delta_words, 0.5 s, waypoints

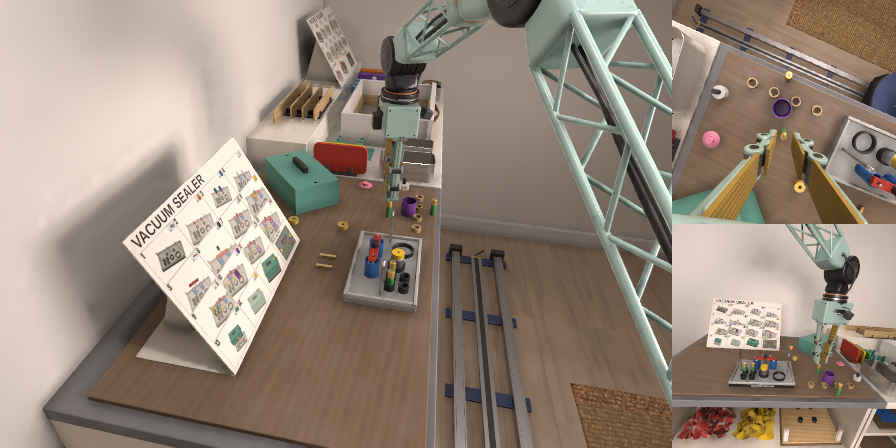R 159 574 1055, 0 100 -1, 6 -1 -100, 30. Base. Camera 674, 1 55 84, 100 -2 0

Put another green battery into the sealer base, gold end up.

R right 1 down 32 tipaway 0
